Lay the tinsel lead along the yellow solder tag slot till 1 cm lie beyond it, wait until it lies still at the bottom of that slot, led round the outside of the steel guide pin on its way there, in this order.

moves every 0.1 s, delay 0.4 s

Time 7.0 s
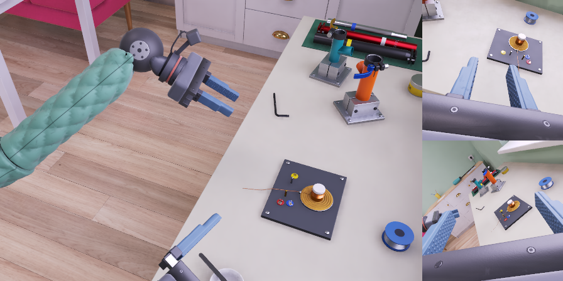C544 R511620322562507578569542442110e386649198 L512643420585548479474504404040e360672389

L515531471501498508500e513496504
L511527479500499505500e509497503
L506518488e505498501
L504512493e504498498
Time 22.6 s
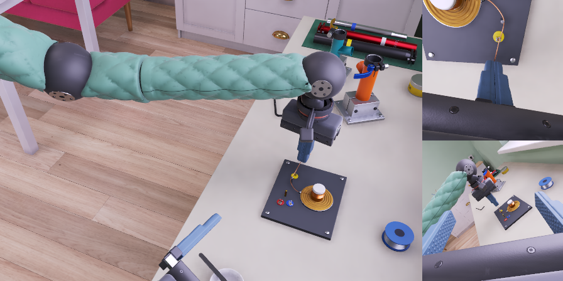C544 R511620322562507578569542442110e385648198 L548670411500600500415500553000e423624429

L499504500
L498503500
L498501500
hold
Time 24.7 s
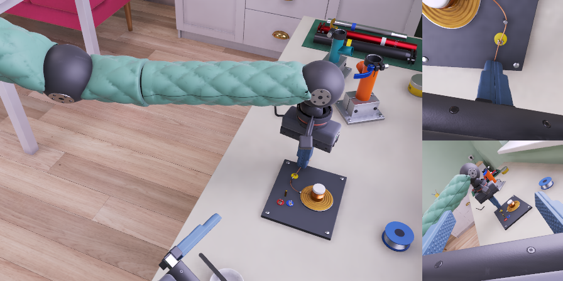C544 R511620322562507578569542442110e385648198 L549674411500600500415500553000e423624428

hold
hold
hold
hold
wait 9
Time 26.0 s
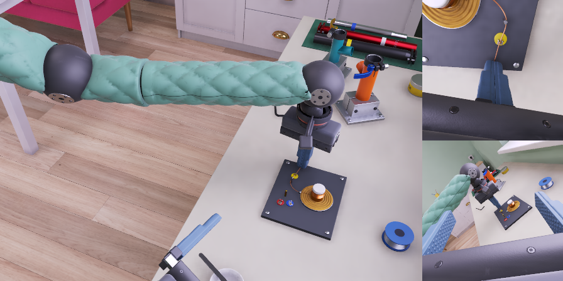C544 R511620322562507578569542442110e385648198 L549674411500600500415500553000e423624428

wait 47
L499498500500500500516
hold
hold
hold
hold
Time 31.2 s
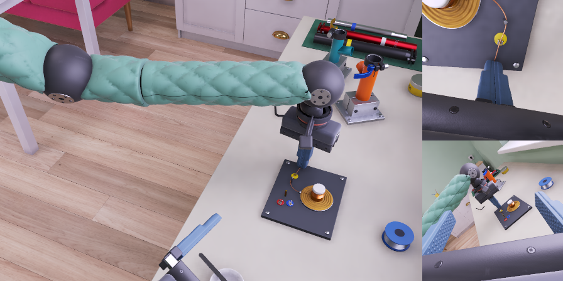C544 R511620322562507578569542442110e385648198 L549674411500600500415500553000e423624428

L498493501
L497487501499499499500
L496483501494493500500
L495482500487487501500
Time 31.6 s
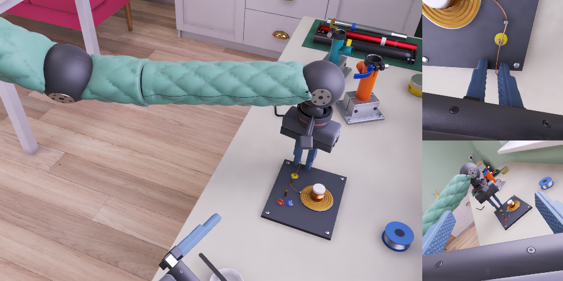C544 R511620322562507578569542442110e385648198 L549674411500600500415500553016e423624428

L492479500481481501500e497504500
L489478500478477501500
L486477503476475502500
L484478503475475502500
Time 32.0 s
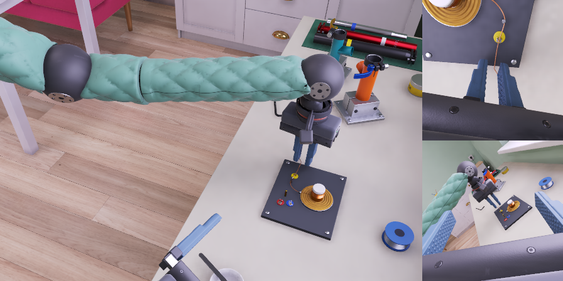C544 R511620322562507578570542442110e385648198 L548670411500600497413502550016e422625428

L482478506476475502500
L480479508476475501500
L477480510476476501500
L475482512476477502500
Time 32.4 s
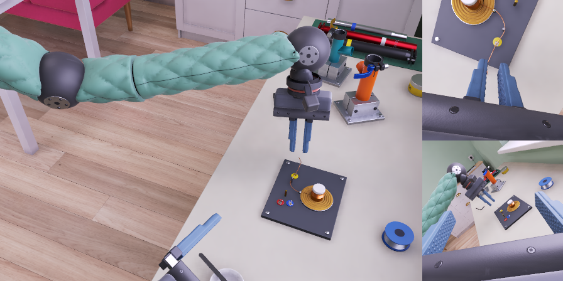C544 R511620322562507578570542442110e385648198 L544662412504595468402510519016e417631429

L477485511480480502500
L482489509485485501500
L490494505492492500500
hold
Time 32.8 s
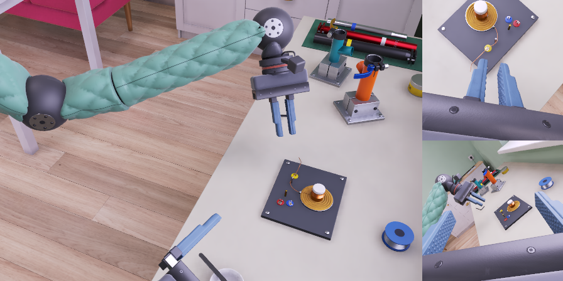C544 R511620322562507578570542442110e386648198 L536654415519579442402509480016e406643424

hold
hold
hold
hold
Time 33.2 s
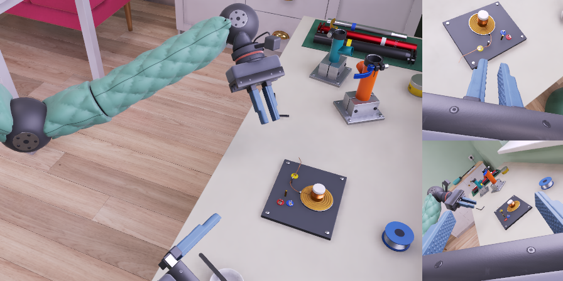C544 R511620322562507578570542442110e386648198 L529649419532565431409500458016e397651417

hold
L499498499
hold
hold
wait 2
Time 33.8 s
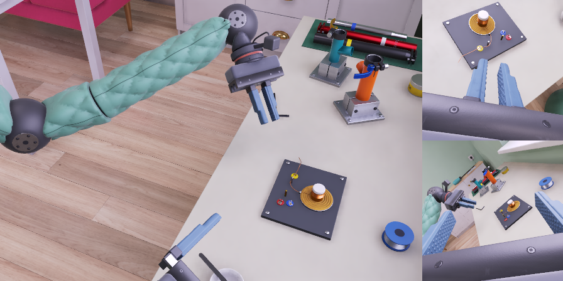C544 R511620322562507578570542442110e386648198 L529649419532565431409500458016e397651418

hold
hold
hold
hold
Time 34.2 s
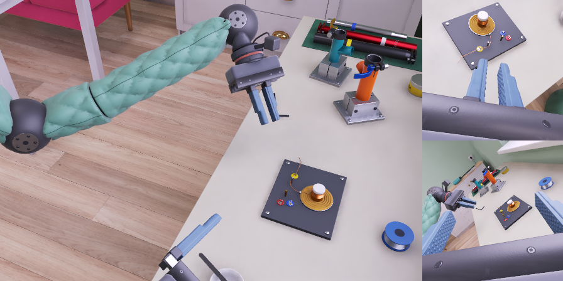C544 R511620322562507578569542442110e386648198 L529649418532565431409500458016e398651417

hold
hold
hold
hold
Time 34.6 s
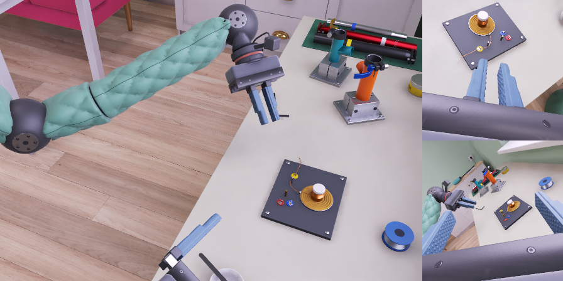C544 R511620322562507578569542442110e386648198 L529649418532565431409500458016e398651417

hold
hold
hold
hold
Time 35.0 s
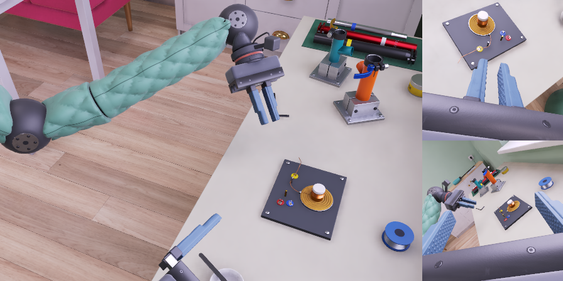C544 R511620322562507578569542442110e386648198 L529649418532565431409500458016e398651417

hold
hold
hold
hold
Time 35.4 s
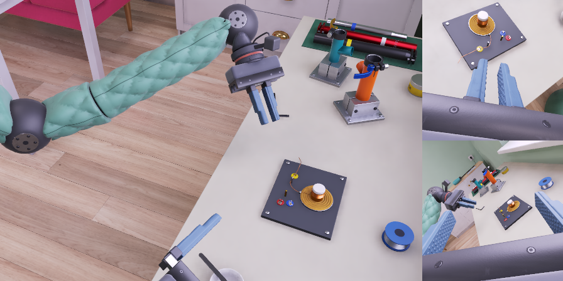C544 R511620322562507578569542442110e386648198 L529649418532565431409500458016e398651417

hold
hold
hold
hold
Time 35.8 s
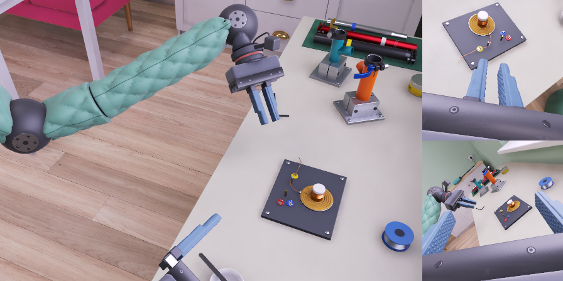C544 R511620322562507578569542442110e386648198 L529649418532565431409500458016e398651417

hold
hold
hold
hold
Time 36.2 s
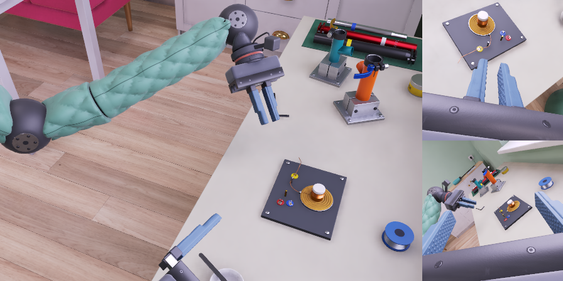C544 R511620322562507578569542442110e386648198 L529649418532565431409500458016e398651417

done
